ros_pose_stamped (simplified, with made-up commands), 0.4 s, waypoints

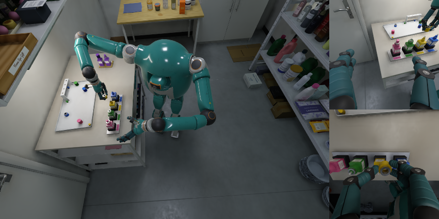R 325 -357 1004, 0 0 -100, -90 -43 0, 20, tips 0 -19 145, 12 18 146, -12 19 147. L 528 -72 1063, 15 -87 -47, -99 -13 -7, 126, tips 0 75 146, 12 -74 147, -12 -74 147. Base. Camera 793 305 1874, -48 -21 -85, -32 95 -5
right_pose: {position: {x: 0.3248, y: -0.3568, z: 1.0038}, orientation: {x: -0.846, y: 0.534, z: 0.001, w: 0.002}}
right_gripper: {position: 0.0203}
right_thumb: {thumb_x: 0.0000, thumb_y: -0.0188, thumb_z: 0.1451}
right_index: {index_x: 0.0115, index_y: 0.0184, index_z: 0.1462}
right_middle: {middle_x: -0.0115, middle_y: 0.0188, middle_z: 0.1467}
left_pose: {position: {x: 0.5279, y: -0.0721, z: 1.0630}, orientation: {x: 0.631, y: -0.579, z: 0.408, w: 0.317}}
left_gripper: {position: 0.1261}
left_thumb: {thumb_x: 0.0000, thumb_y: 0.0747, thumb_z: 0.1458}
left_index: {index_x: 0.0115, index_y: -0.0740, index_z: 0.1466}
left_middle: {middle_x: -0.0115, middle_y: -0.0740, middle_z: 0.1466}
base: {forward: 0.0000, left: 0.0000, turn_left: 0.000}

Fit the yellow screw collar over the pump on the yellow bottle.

right_pose: {position: {x: 0.3292, y: -0.3192, z: 1.0016}, orientation: {x: -0.891, y: 0.455, z: 0.000, w: 0.006}}
right_gripper: {position: 0.0053}
right_thumb: {thumb_x: 0.0000, thumb_y: -0.0046, thumb_z: 0.1400}
right_index: {index_x: 0.0115, index_y: 0.0076, index_z: 0.1423}
right_middle: {middle_x: -0.0115, middle_y: 0.0060, middle_z: 0.1426}
left_pose: {position: {x: 0.5279, y: -0.0720, z: 1.0632}, orientation: {x: 0.631, y: -0.579, z: 0.408, w: 0.317}}
left_thumb: {thumb_x: 0.0000, thumb_y: 0.0746, thumb_z: 0.1458}
base: {forward: 0.0000, left: 0.0001, turn_left: 0.000}
